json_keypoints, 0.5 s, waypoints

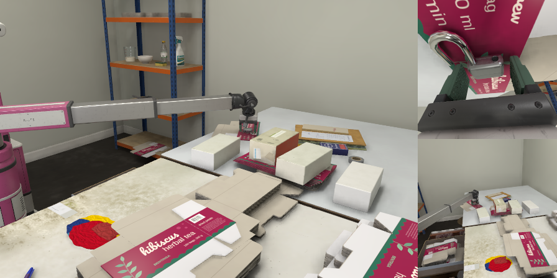R 727 1015 26, -17 29 -94, -85 -52 -1, 68. Camera 1578 -505 581, -56 76 -34, 80 60 1
{"arm": {"points": [747.5, 980.3, 139.1, 764.7, 1038.0, 26.4, 689.7, 992.2, 25.8]}}

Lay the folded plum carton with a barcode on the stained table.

{"arm": {"points": [749.3, 959.5, 191.3, 770.3, 1016.5, 78.9, 697.1, 968.1, 75.0]}}
